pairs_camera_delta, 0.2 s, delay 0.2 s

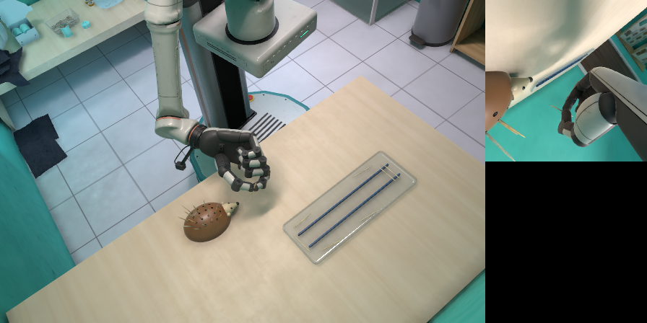R 29 67 956, 38 68 -63, 91 -14 39, 0, tips 25 59 155, 27 74 157, 9 62 100, -14 58 89, -30 56 80. Base. Camera 954, -11 -54 -83

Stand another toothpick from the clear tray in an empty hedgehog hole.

position x=-13 y=+2 z=+0 rotation rx=+0.2 ry=+5.1 rz=+5.5 grip=+1 thumb thumb_x=+1 thumb_y=+5 thumb_z=-2 index index_x=+1 index_y=-4 index_z=-2 middle middle_x=+0 middle_y=+0 middle_z=+0 ring ring_x=-1 ring_y=+0 ring_z=+0 little little_x=+1 little_y=+0 little_z=+0 | base forward=+0 left=+0 turn_left=+0.0
